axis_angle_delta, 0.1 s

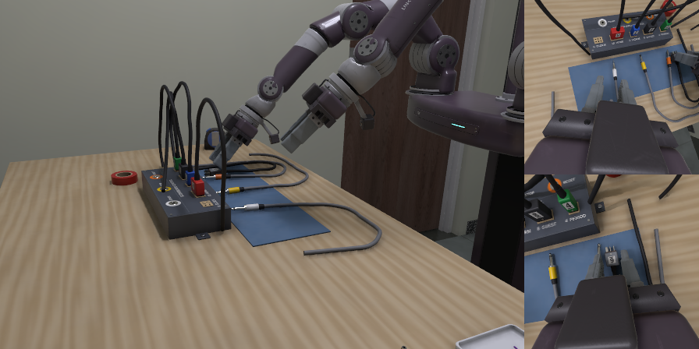R 681 -151 43, 63 7 -77, 10 -99 0, 34. L 580 135 154, 67 -17 -73, -25 -97 0, 30. Camera 839 950 366, -23 -92 -31, -97 24 1

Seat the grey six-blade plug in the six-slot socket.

right position: 0.2 0.0 -1.5; rotation: 0.07 -0.18 0.98 0.2
left position: 0.0 0.0 0.0
